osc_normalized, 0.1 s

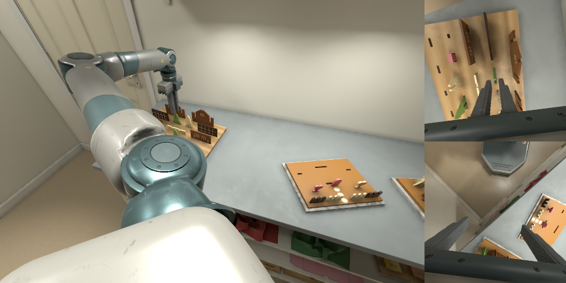R 601 -25 300, 0 0 -100, 0 100 0, 128. L 177 869 105, 0 0 -100, 74 67 0, 18. Base. Head 69 43. Camera 83 81 604, 26 68 -68, 93 -36 0

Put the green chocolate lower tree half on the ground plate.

[0.000, 0.000, 0.000, 0.000, 0.000, 0.000, -1.00, -0.001, 0.003, -0.049, 0.000, 0.000, 0.000, 0.72, 0.000, 0.000, 0.000, 0.000, 0.000]
